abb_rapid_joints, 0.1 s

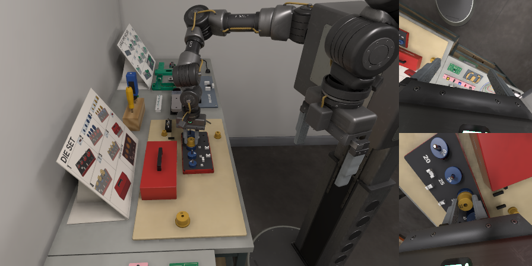R joints 86 44 -120 107 -59 -12 -93, 448 -325 68, 0 0 -100, 90 -44 0, 31. L joints 146 34 -121 136 -60 33 -171, 371 230 422, 0 0 -100, 0 100 0, 110. Torso joints 877. Base. Camera 713 523 755, -27 -76 -59, -95 32 2
T_ROB_R: MoveAbsJ [85.7,43.7,-120.0,106.9,-59.2,-12.3,-93.1], vmax, fine, tool0;
T_ROB_R: g_MoveTo 31.2;
T_ROB_L: MoveAbsJ [145.6,33.7,-120.9,136.0,-59.6,33.4,-171.1], vmax, fine, tool0;
T_ROB_L: g_MoveTo 110.0;
Set_torso [877.5];
Set_base [0.0,0.0,0.0];

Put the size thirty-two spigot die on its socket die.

T_ROB_R: MoveAbsJ [85.6,43.6,-120.1,106.8,-59.1,-12.3,-93.1], vmax, fine, tool0;
T_ROB_R: g_MoveTo 44.9;
Set_base [0.3,0.0,0.0];
